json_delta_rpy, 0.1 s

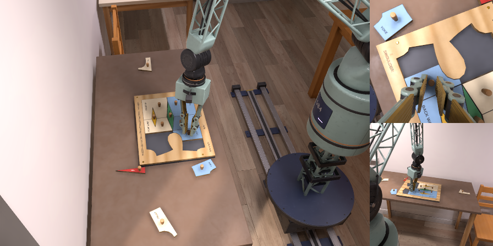R 716 -11 49, 9 15 -98, 87 -50 0, 21. Camera 879 925 1123, -10 -67 -74, -99 15 0

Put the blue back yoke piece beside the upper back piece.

{"arm": {"position": {"x": 0.1, "y": 0.0, "z": 9.5}}}
